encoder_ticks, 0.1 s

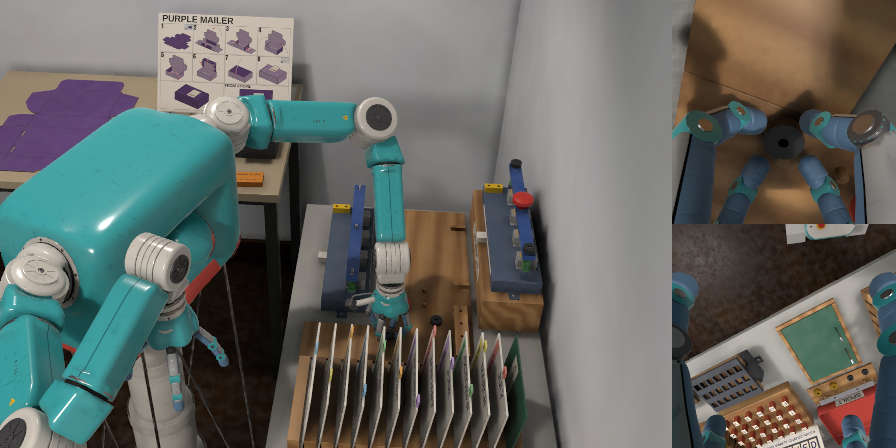R joints 68 63 -26 136 -64 116 -128, 282 -248 401, 0 0 -100, 79 62 0, 126, tips 0 -73 123, 72 0 123, 0 72 123, -72 0 123. L joints 67 59 -104 99 75 -49 60, 401 322 19, 1 0 -100, -100 0 -1, 33, tips 0 23 123, 24 0 123, 0 -24 123, -24 0 123. Torso joints 553. Base. Camera 896 -935 1388, -35 70 -62, 89 45 1
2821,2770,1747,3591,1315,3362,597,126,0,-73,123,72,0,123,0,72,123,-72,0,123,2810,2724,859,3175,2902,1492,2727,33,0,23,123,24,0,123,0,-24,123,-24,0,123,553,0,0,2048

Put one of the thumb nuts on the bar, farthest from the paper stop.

2821,2770,1747,3591,1315,3362,597,126,0,-73,123,72,0,123,0,72,123,-72,0,123,2801,2715,859,3163,2897,1498,2726,25,0,18,123,20,0,123,0,-19,123,-19,0,123,553,0,0,2048
